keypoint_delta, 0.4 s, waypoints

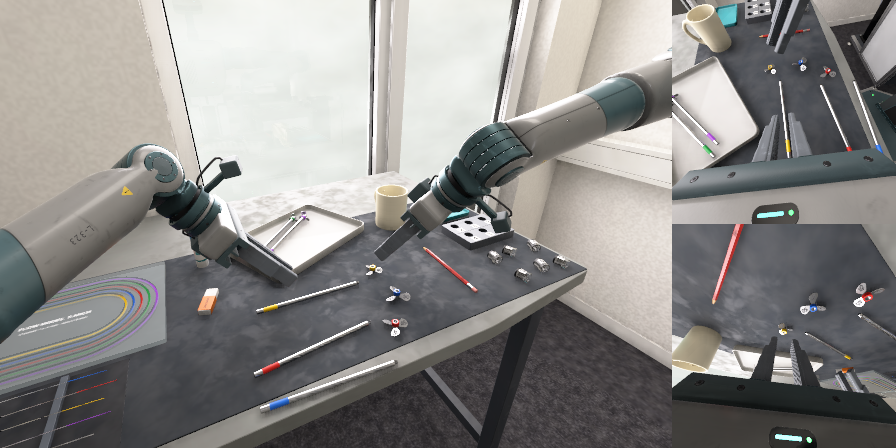R 89 341 551, -48 79 37, -61 0 -80, 26. L -96 339 476, 58 77 25, 40 0 -92, 18. Camera 409, -1 46 89, 100 3 0

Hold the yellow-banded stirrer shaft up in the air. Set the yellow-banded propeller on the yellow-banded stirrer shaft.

R487515510499500501499500501 L519521508501499501501498501
